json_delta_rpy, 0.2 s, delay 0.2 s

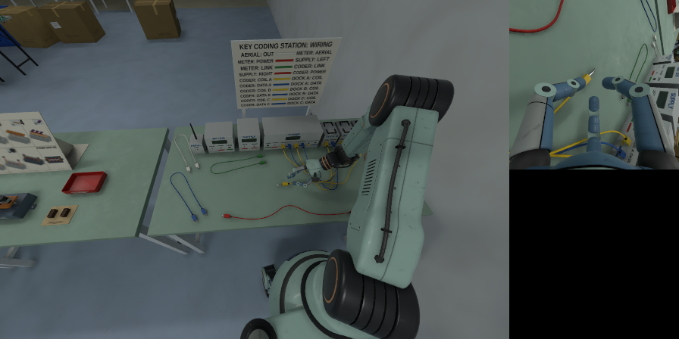R 412 -65 67, 9 74 -67, 90 22 37, 30, tips 0 -23 146, 20 11 146, -20 11 147. Base. Head -11 56. Camera 39 196 767, 54 -11 -83, -19 -98 0

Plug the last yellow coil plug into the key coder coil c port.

{"arm": {"position": {"x": -0.1, "y": 0.8, "z": -1.9}}}
